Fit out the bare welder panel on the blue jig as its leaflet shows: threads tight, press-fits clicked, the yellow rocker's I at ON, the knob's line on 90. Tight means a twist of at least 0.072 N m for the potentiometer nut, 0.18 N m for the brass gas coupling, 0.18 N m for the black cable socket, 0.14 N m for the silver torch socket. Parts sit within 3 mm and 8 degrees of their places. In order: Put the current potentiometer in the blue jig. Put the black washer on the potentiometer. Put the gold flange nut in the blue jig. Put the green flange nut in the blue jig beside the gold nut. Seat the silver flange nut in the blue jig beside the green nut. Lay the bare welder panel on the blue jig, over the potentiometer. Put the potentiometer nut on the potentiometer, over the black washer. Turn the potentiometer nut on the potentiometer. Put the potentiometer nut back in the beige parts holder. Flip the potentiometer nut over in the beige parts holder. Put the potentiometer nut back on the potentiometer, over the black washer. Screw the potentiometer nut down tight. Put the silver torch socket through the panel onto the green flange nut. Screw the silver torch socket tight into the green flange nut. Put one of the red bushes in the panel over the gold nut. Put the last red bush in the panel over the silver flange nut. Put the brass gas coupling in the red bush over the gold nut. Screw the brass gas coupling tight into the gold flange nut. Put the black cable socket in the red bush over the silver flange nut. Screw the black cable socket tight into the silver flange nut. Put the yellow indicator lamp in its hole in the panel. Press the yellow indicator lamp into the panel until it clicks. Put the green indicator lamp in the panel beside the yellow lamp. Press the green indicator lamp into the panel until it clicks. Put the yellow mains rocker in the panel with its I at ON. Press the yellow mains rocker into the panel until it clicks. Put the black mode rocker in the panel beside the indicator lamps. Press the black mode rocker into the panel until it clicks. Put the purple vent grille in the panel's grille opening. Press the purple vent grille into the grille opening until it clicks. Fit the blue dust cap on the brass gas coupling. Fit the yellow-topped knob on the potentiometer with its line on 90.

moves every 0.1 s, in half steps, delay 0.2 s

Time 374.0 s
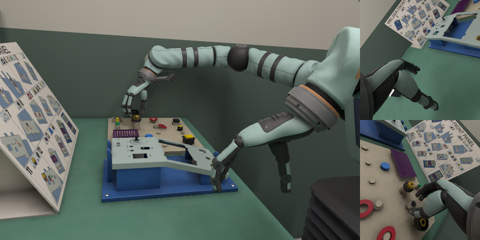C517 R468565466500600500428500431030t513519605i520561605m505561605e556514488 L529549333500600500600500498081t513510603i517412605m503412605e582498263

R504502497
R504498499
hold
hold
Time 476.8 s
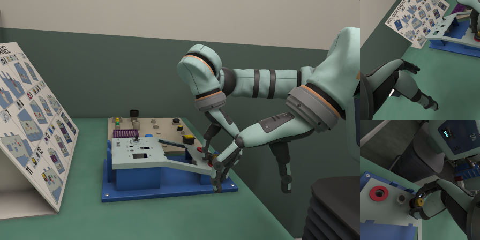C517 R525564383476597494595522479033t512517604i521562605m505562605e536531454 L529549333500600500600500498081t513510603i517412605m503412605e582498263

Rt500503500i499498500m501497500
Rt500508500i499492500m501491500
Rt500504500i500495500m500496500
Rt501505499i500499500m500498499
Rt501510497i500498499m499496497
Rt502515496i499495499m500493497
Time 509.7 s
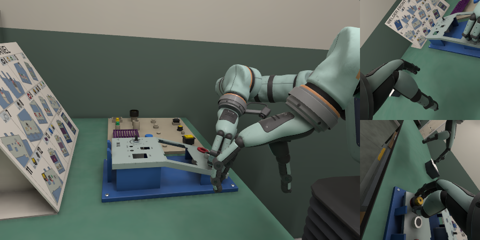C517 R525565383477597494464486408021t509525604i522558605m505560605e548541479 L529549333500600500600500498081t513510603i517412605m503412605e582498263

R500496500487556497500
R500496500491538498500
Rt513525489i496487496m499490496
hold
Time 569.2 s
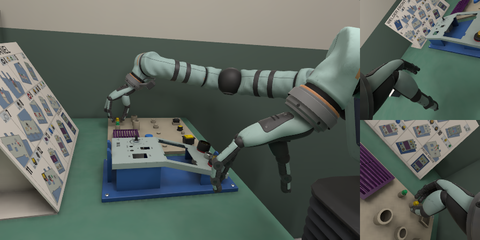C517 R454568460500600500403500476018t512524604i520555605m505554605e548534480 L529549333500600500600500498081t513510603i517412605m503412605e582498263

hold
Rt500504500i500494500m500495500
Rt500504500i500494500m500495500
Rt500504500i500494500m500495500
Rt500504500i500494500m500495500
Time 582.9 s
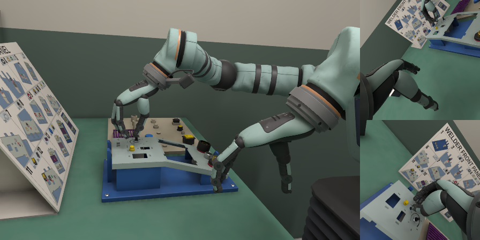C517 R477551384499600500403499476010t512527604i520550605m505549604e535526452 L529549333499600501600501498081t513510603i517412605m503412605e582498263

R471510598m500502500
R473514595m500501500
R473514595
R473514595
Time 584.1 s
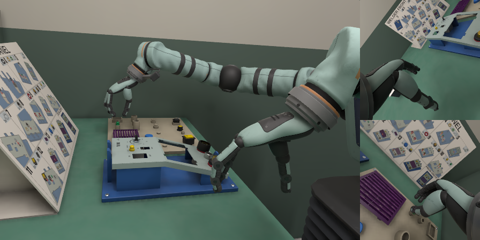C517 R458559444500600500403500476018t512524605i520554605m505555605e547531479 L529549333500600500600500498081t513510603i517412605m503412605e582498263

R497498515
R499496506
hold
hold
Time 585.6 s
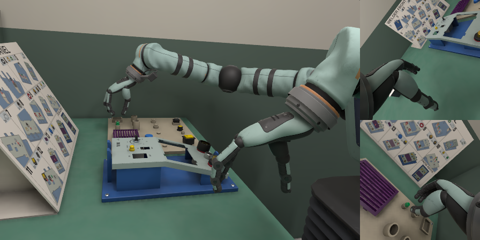C517 R456560452499600500403499476018t512524605i520554605m505555605e548532479 L529549333500600500600500498081t513510603i517412605m503412605e582498263

R505512493
R508524488500500498500
R507526493
R504520497
R504514499
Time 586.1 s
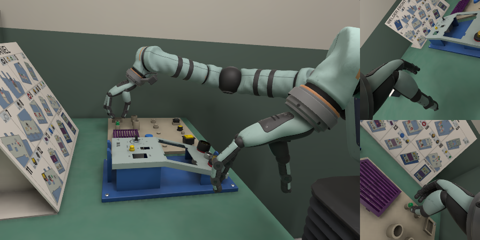C517 R456563451500600500403500476018t512524605i520554605m505555605e548533479 L529549333500600500600500498081t513510603i517412605m503412605e582498263

R504508499
R504502499
hold
hold
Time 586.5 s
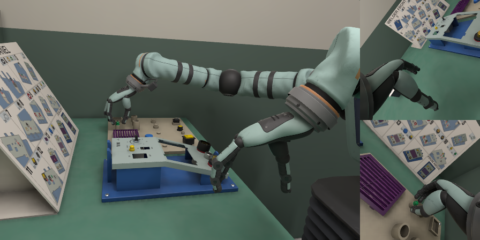C517 R457568450500600500403500476018t512524605i520554605m505555605e548535480 L529549333500600500600500498081t513510603i517412605m503412605e582498263

R502496500t500504500i500498500m500498500
Rt500506500i500495500m500495500
Rt500506500
Rt500506500i500495500m500495500
Rt500506500i500495500m500495500
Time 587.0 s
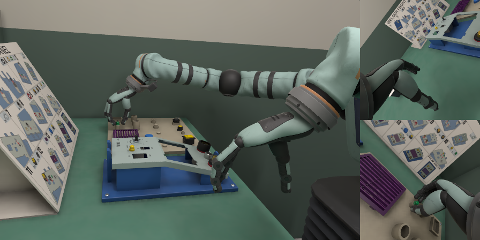C517 R456568450500600500403500476014t512526605i520553605m505553605e548535480 L529549333500600500600500498081t513510603i517412605m503412605e582498263

Rt500506500i500495500m500495500
Rt500500499i500495500m500501500
Rt500504499i500497500m500498499
Rt501508497i499498499m500496498
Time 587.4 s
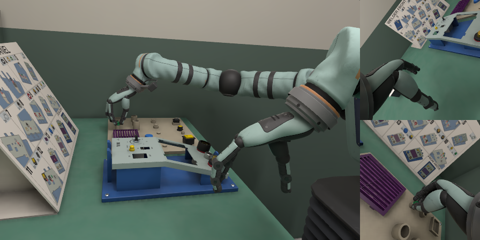C517 R456568450500600500403500476004t513531605i520547606m506548606e548535480 L529549333500600500600500498081t513510603i517412605m503412605e582498263

Rt501512496i499498498m499494497
Rt501510497i499499499m499495498
R504492499t500508498
R504488499m500494498
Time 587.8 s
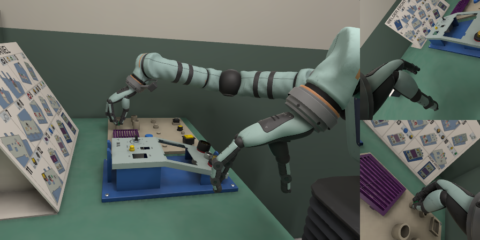C517 R456568450500600500403500476002t513532605i520545605m506549606e548535480 L529549333500600500600500498081t513510603i517412605m503412605e582498263

R502482500i499497499
R502480500
R504476499
R505470493
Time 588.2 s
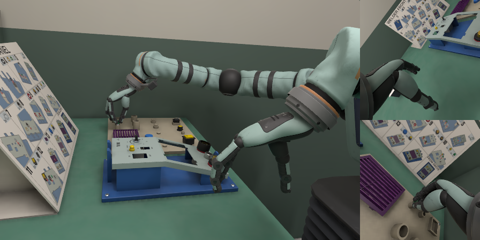C517 R456566451500600500403500476001t513533605i520545605m505549606e548534480 L529549333500600500600500498081t513510603i517412605m503412605e582498263

R516470460
R528472425
R532472408
R535472399t499508497m500493497e483486475
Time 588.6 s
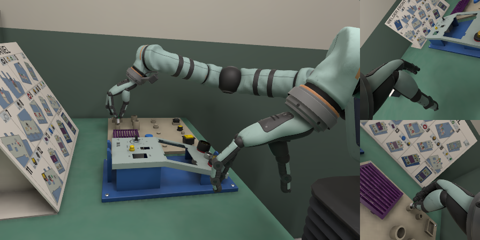C517 R458561447500600500403500476001t513533605i520545605m505549606e548532479 L529549333500600500600500498081t513510603i517412605m503412605e582498263

R536472399t499509497
R536470399t499510496m500493496
R536470399
R535470399
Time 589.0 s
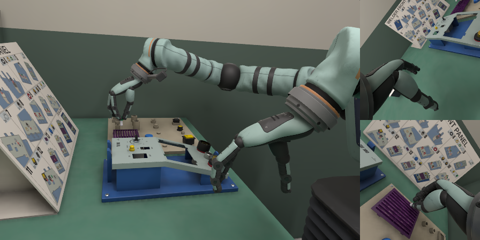C517 R465556426500600500403500477001t513533605i520545605m506549606e545529475 L529549333500600500600500498081t513510603i517412605m503412605e582498263

R535472399
R535476401
R533486410
R530496425
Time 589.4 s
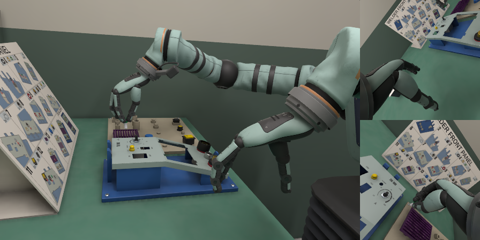C517 R472550403500600500403500476001t513534604i520545605m506549606e540526465 L529549333500600500600500498081t513510603i517412605m503412605e582498263

R520504449
R512510471
R507508486t499507498m499493497
R505502495t499506498i500499499m499494497
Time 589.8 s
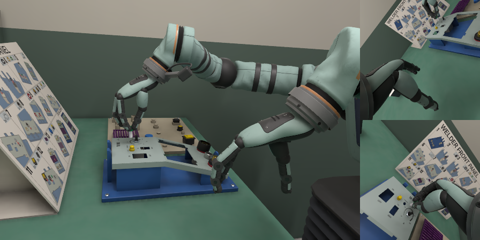C517 R478549387500600500403500476001t513534604i520545605m506549606e536525455 L529549333500600500600500498081t513510603i517412605m503412605e582498263

R504498499m499493497
R502498500
hold
R502496502500500502500
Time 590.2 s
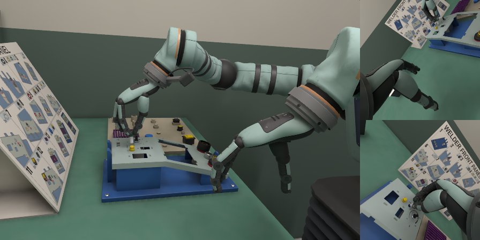C517 R478551384501600500403500476001t512533605i520545605m505549606e536525454 L529549333500600500600500498081t513510603i517412605m503412605e582498263

hold
hold
hold
hold
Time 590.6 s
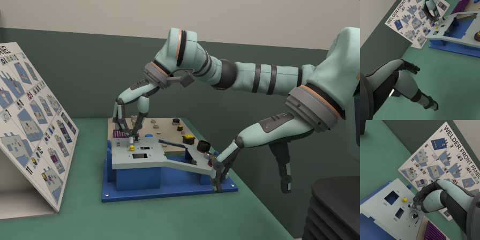C517 R478551384500600500403500476001t512533605i520545605m505549606e536526454 L529549333500600500600500498081t513510603i517412605m503412605e582498263

hold
R502498502
hold
hold
R502496502
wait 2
R504500501499500506500
R507504503498500511500
R507506503498500509500
R504508501
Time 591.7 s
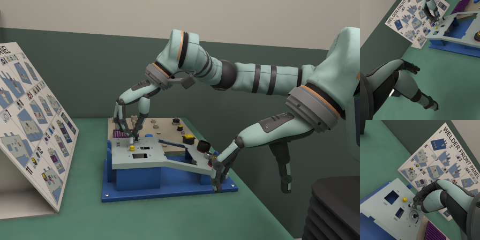C517 R479552384497600500403497476001t512533605i520545605m505549606e536526455 L529549333500600500600500498081t513510603i517412605m503412605e582498263

R502508500
R502508500
R502508500
R502508502
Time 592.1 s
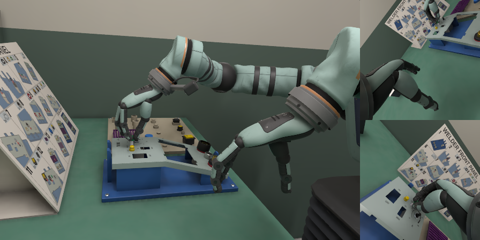C517 R479554385494600499403494476001t512533605i520545605m505549606e536528456 L529549333500600500600500498081t513510603i517412605m503412605e582498263

R502508502
hold
hold
Rt499506498i500499500
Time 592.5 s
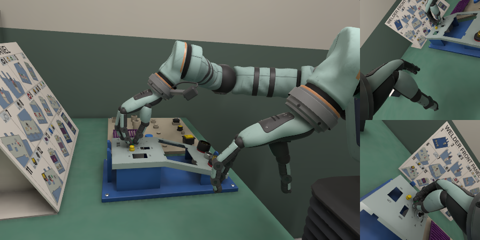C517 R479556384494600499403494476001t512533605i520545605m505549606e537529457 L529549333500600500600500498081t513510603i517412605m503412605e582498263

Rt499503499m500497498
Rt500499500i499500500m500501500
Ri500501500
Rt500498500i500502500m500502500
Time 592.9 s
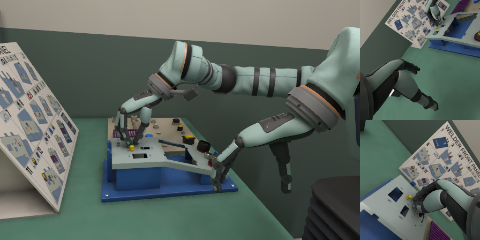C517 R479556384494600499403494476002t512533605i520545605m505549606e537529456 L529549333500600500600500498081t513510603i517412605m503412605e582498263

Rt500498500i500503500m500502500
Rt500497500i500504500m500504500
Rt500496500i500505500
Rt500497500i500503500m500501500
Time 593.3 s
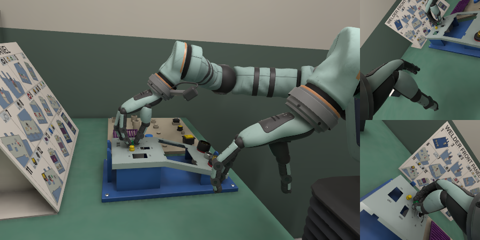C517 R479556384494600499403494476006t513531605i520547605m505551606e537529456 L529549333500600500600500498081t513510603i517412605m503412605e582498263

Rt500497500i500501500
hold
R502494500i500500501
R502490500
R498484502501500496500i500501500
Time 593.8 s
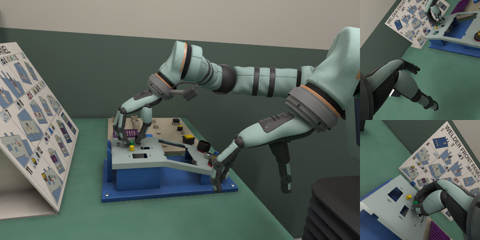C517 R479556385494600499403494476013t512527605i520551605m505553606e537529457 L529549333500600500600500498081t513510603i517412605m503412605e582498263

R495478503502500489500
R496480501500500490500
hold
hold
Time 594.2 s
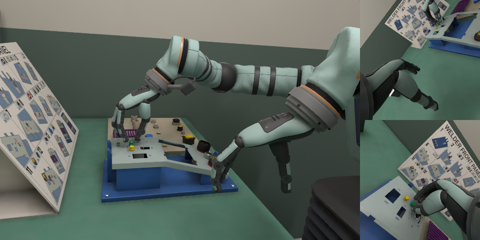C517 R478554385497600500403497476013t512526605i520552605m505553606e536527455 L529549333500600500600500498081t513510603i517412605m503412605e582498263

Rt500501500m500499500
R502500502t500506500i500496500m500494500
R502502502
R502504500t500506499i500495500m500494499
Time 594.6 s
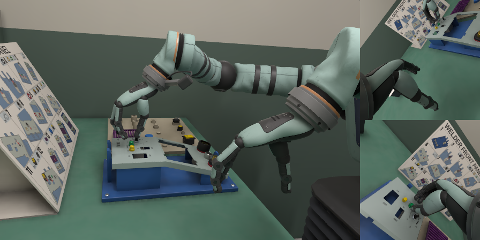C517 R478553385500600499403500476013t512527605i520552605m505552606e536527454 L529549333500600500600500498081t513510603i517412605m503412605e582498263

R502506500t500506499i500495500m500494499
R502508502t500505500i500495500m500495500
R502506502i500495500
R502506502t501504499i499497499m500498499
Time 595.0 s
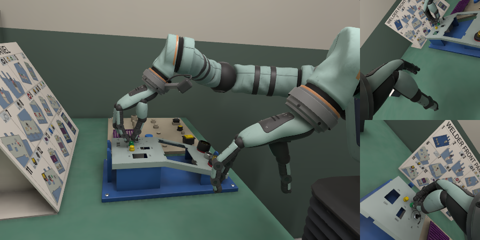C517 R478555385500600499403500476000t513534604i520546605m505545605e536528454 L529549333500600500600500498081t513510603i517412605m503412605e582498263

R502512500t503520490i497489495m499489493
R500514500t506535477i494481490m498481487
R500518500t508542467i493477487m497477484
R500518500
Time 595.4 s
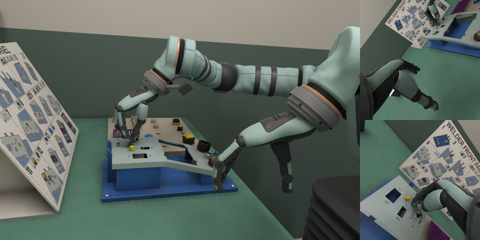C517 R478555385500600499403499476000t513538604i520542605m506543605e536528454 L530549333499600500600501498081t513510603i517412605m503412605e582498263

hold
hold
hold
R496512503t507535474i495485490m498485489
R496506503t503513492i499502499m500502498
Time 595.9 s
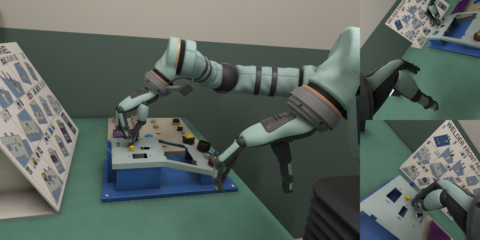C517 R478555384500600499403499476000t512539603i520539604m505539603e536529454 L530549333499600500600501498081t513510603i517412605m503412605e582498263

R496500503502500500500t501483502i501519502m501521502
R496492503t501474502i501525502m501525502
R500482500t500473502i501520501m500521502
R509472504t499479500i499512499
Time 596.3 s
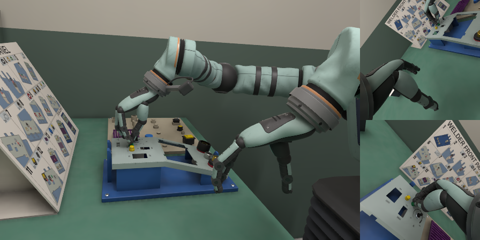C517 R478555385500600500403500476000t513538603i520545605m505544603e536528454 L530550333500600500600500498081t513510603i517412605m503412605e582498263

R529470533500498500500t499492499m500504500
R550480563500494500500t500499500
R559496580500494500500
R562510585500494498500
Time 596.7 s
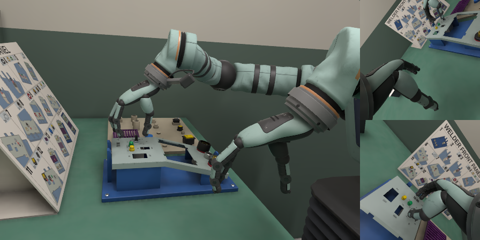C517 R480551387500600500403500476041t513512604i520565605m505565605e537526458 L529549333500600501600500498081t513510603i517412605m503412605e582498263

R562520585500492498500
R564524585502492498500
R564526585502494498500
R561526581500494498500
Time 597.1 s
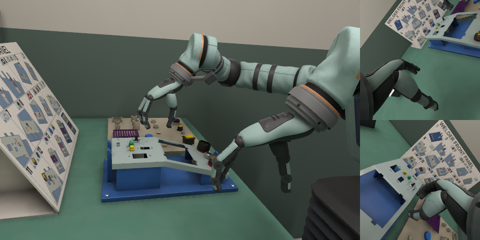C517 R493553405499600499404499470040t513513605i520566605m506566605e547526479 L529549333500600500600500498081t513510603i517412605m503412605e582498263

R556524574500494498500
R550520563502494498500
R535514544
R522506526502498498500
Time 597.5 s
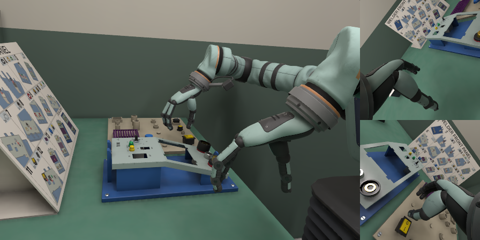C517 R506559423499600499406499466040t513513605i520566605m506566605e564524496 L529549333500600500600500498081t513510603i517412605m503412605e582498263

R511502514
R506500507
hold
R504498501
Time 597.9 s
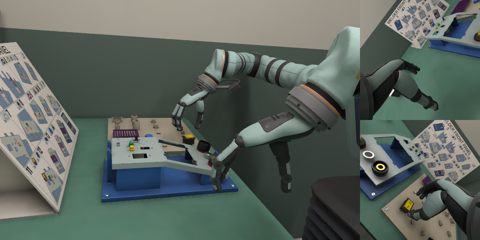C517 R511561430500600500407500464040t513513605i520566605m506566605e572520502 L529549333500600500600500498081t513510603i517412605m503412605e582498263

hold
hold
hold
hold
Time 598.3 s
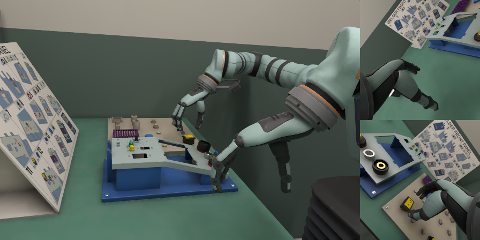C517 R511562430500600500407500464040t513513605i520566605m506566605e573520502 L529549333500600500600500498081t513510603i517412605m503412605e582498263

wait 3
R502498498
hold
hold
R502496500
hold
R502498500
R503510493498498500500
R506524489
R505524493
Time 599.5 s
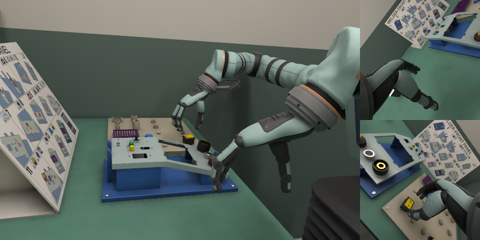C517 R511562430500600500407500464040t513513605i520566605m506566605e573520502 L529549333500600500600500498081t513510603i517412605m503412605e582498263

R504520497
R502514500
R502508500
hold
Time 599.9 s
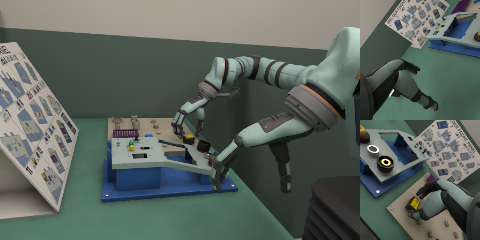C517 R512567428500600499407500463040t513513605i520566605m506566605e572523502 L529549333500600500600500498081t513510603i517412605m503412605e582498263

R502500500
R502498500
hold
Rt500504500i500498500m500497500
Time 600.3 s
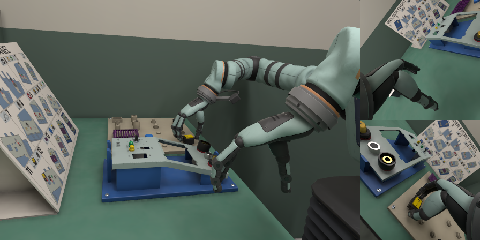C517 R512569428500600499407500463040t513513605i520566605m506566605e572524502 L529549333500600500600500498081t513510603i517412605m503412605e582498263

Rt500509500i500492500m500492500
Rt500513500i500489500m500488500
Rt500512500i500489500m500488500
Rt500503499i500498500m500499499
Rt501510497i500499499m499498498
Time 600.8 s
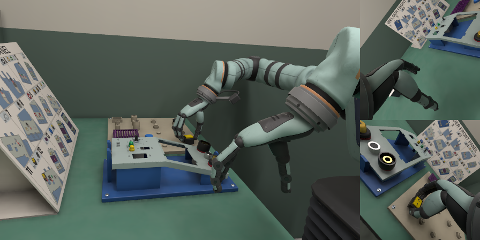C517 R512569428500600499407500463028t513519605i520560605m506559605e572524502 L529549333500600500600500498081t513510603i517412605m503412605e582498263

Rt502518494i499496498m499495496
Rt502519494i499493498m499493497
R502496500t501518495i499490498m500490497
R502490500
